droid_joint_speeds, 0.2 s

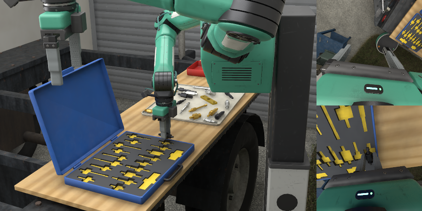R joints 64 47 -116 130 -135 71 -65, 305 -186 64, 0 0 -100, -33 -94 0, 23. L joints 24 112 -7 107 114 -101 13, 389 560 550, 0 0 -100, 0 -100 0, 110. Torso joints 862. Base. Camera 64 1437 827, 15 -92 -37, -99 -15 -4

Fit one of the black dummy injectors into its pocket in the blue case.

[-0.01, -0.02, 0.00, -0.02, 0.00, -0.01, 0.00, 1.00, 0.00, 0.00, 0.00, -0.01, 0.00, 0.00, 0.00, 0.00, 0.000, 0.000, 0.000, 0.00]
